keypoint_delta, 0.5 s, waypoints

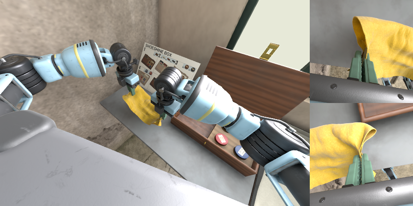R 37 440 292, -2 100 5, 75 4 -66, 4. L -119 431 433, 7 100 -1, 75 -6 -66, 3. Base. Head 20 50. Camera 563, 0 77 64, 100 0 0

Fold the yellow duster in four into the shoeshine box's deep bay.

R578470463503499508496500514 L578462465522496493516501499 B500500500
